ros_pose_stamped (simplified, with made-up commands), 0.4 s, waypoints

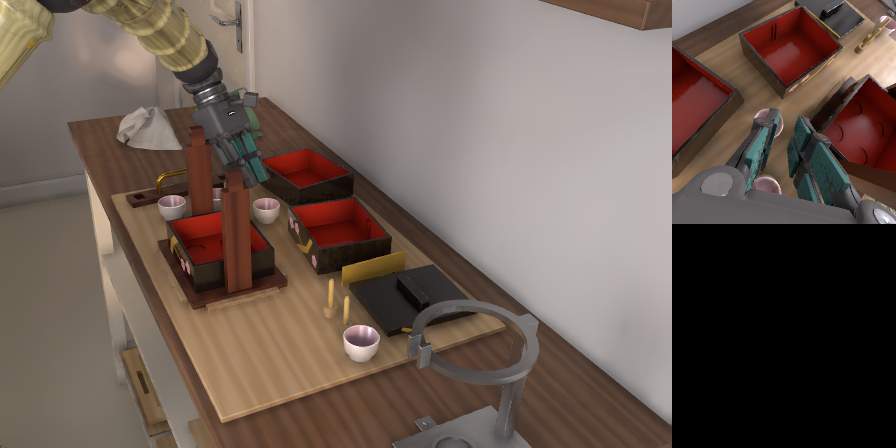R 676 184 964, 36 -39 -85, -74 -68 0, 22. Base. Camera 523 -967 1517, 23 84 -49, 97 -25 4
pose: {position: {x: 0.6761, y: 0.1840, z: 0.9643}, orientation: {x: 0.880, y: -0.387, z: 0.252, w: 0.109}}
gripper: {position: 0.0220}
base: {forward: 0.0000, left: 0.0000, turn_left: 0.000}

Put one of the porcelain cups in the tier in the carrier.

pose: {position: {x: 0.6920, y: 0.1678, z: 0.9266}, orientation: {x: 0.880, y: -0.386, z: 0.255, w: 0.112}}
